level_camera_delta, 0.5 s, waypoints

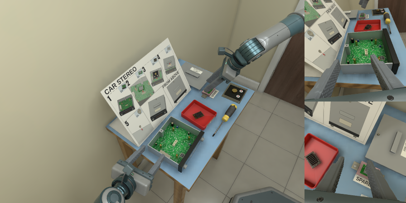R 218 719 689, -46 87 18, 37 0 93, 52. L -50 715 344, 42 47 78, 88 0 -48, 70. Base. Camera 815, -5 77 64, 100 7 0

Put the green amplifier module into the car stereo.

R522530543501535501500 L500500500 B500500500
